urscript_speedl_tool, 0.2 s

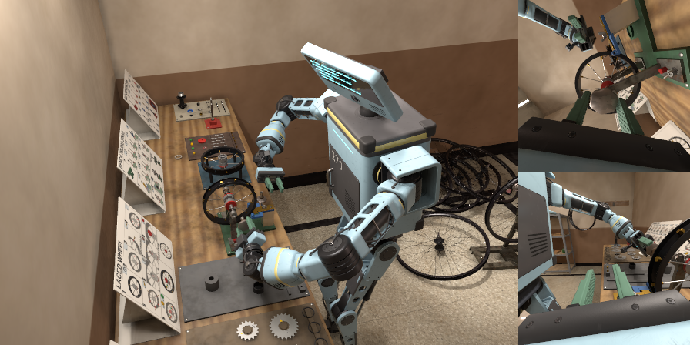R 59 1003 1308, 25 1 -97, -95 -20 -25, 32. L -64 1010 1100, -23 1 97, -62 77 -15, 47. Base. Camera 1166, -1 58 82, 100 1 0

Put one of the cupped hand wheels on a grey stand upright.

speedl(in_tool([0.000, 0.000, 0.000, 0.00, 0.00, 0.00]), a=5) # right
rq_move(180) # right
speedl(in_tool([-0.042, 0.058, 0.032, 0.00, 0.00, 0.00]), a=5) # left
rq_move(169) # left
set_base([0.000, 0.000, 0.00])
